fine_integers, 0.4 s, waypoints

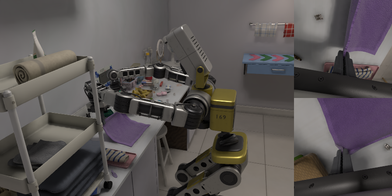R 537 -43 864, -15 1 -99, 25 97 -3, 2. L 546 160 863, -19 2 -98, -98 2 19, 3. Base. Camera -159 1219 1492, 35 -86 -37, -93 -36 -6
53687,-4296,86428,-3867,-29634,117,249,54606,15996,86350,21111,-21473,-2145,285,0,0,0

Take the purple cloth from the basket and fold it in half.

43660,-3214,87055,904,-32657,175,0,45695,17710,86627,22142,-23608,1907,3,-4,2,-2
